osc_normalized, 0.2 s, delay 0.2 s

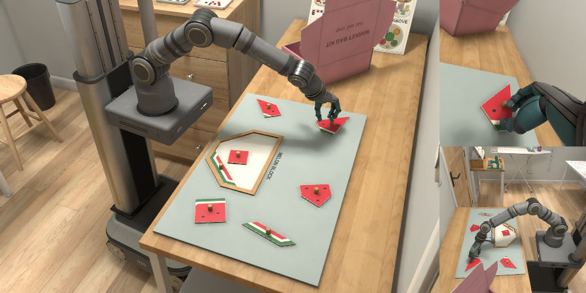R 609 178 57, 0 -2 -100, 68 73 -1, 23, tips 13 22 105, 18 57 105, 3 57 106. Base. Camera 916 -923 884, -42 64 -65, 86 51 -5

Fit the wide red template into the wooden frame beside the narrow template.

[0.001, 0.006, -0.004, 0.000, 0.000, 0.000, 0.42, 0.000, 0.000, 0.000, 0.000, 0.000, 0.000, 0.000, 0.000, 0.000, 0.000, 0.000, 0.000]
